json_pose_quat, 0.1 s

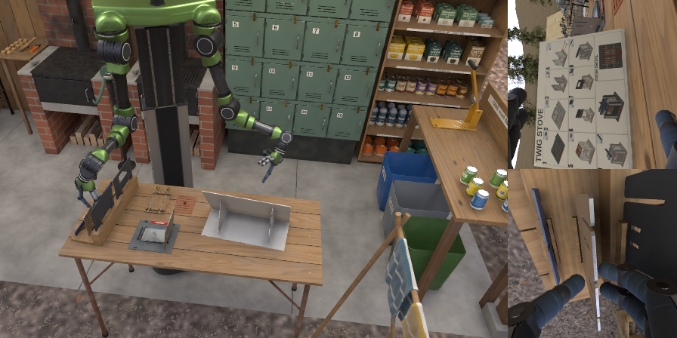R 413 -455 158, 22 4 -98, 47 87 14, 14, tips 0 -16 145, 12 14 147, -12 14 147. L 413 420 159, 53 -81 -24, -14 20 -97, 126, tips 0 75 145, 12 -74 147, -12 -74 147. Base. Camera 1963 -233 1565, -72 28 -64, 33 94 4
{"right": {"position": [0.413, -0.455, 0.158], "rotation": [0.102, 0.251, 0.962, 0.045], "gripper": 0.014, "thumb": [0.000, -0.016, 0.145], "index": [0.012, 0.014, 0.147], "middle": [-0.012, 0.014, 0.147]}, "left": {"position": [0.413, 0.420, 0.159], "rotation": [0.173, -0.225, 0.756, -0.590], "gripper": 0.126, "thumb": [0.000, 0.075, 0.145], "index": [0.012, -0.074, 0.147], "middle": [-0.012, -0.074, 0.147]}, "base": [0.000, 0.000, 0.000]}

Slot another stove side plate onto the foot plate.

{"right": {"position": [0.413, -0.455, 0.146], "gripper": 0.006, "thumb": [0.000, -0.011, 0.145], "index": [0.012, 0.009, 0.147], "middle": [-0.012, 0.009, 0.147]}}
